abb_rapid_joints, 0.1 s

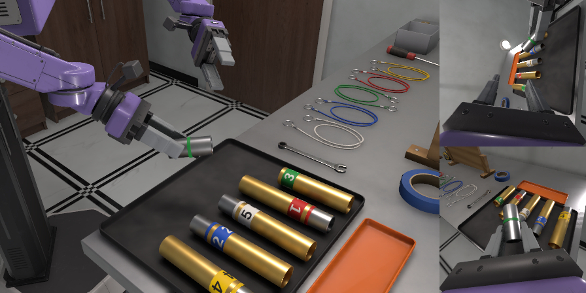R joints 57 115 73 140 -35 50 91, 373 -455 141, 80 -26 -54, -22 -96 14, 35. L joints 83 -7 70 64 18 -14 2, 488 -308 208, 8 -95 -30, -29 26 -92, 56. Torso joints 817. Camera 322 -1074 553, 17 81 -56, 98 -21 0
T_ROB_R: MoveAbsJ [57.5,114.6,73.3,140.1,-35.4,49.7,90.9], vmax, fine, tool0;
T_ROB_R: g_MoveTo 34.8;
T_ROB_L: MoveAbsJ [82.6,-7.5,69.9,64.2,17.6,-14.0,2.4], vmax, fine, tool0;
T_ROB_L: g_MoveTo 55.7;
Set_torso [816.9];

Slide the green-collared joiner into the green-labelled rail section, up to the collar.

T_ROB_R: MoveAbsJ [58.2,111.0,81.5,138.3,-27.3,42.0,81.0], vmax, fine, tool0;
T_ROB_R: g_MoveTo 24.8;
